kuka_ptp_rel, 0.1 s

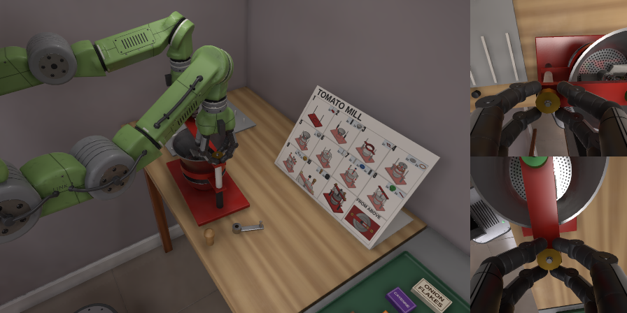R joints 0 6 57 53 114 155 139, 559 -201 218, 0 0 -100, 90 -43 0, 5, tips 19 -9 145, 18 12 146, -18 9 145, -18 -9 145. L joints -18 39 43 16 138 122 -137, 638 15 218, 0 0 -100, -40 -92 0, 18, tips 18 17 147, 18 -17 147, -18 -16 146, -18 16 147. Torso joints 846. Base. Camera 101 -698 794, 55 52 -65, 68 -73 0

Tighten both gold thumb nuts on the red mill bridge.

R: PTP_REL {A1 -0.01, A2 -0.79, A3 1.91, A4 -1.74, A5 1.34, A6 -1.55, A7 -10.08}
R: GRIP(14.8)
R: SET_thumb({thumb_x -1.0, thumb_y -5.0, thumb_z 1.1})
R: SET_index({index_x 0.0, index_y 4.4, index_z -0.1})
R: SET_middle({middle_x 0.0, middle_y 4.7, middle_z 1.0})
R: SET_ring({ring_x 0.0, ring_y -3.8, ring_z 1.1})
L: PTP_REL {A1 0.12, A2 0.27, A3 -1.49, A4 1.89, A5 -0.56, A6 1.20, A7 10.37}
L: GRIP(20.7)
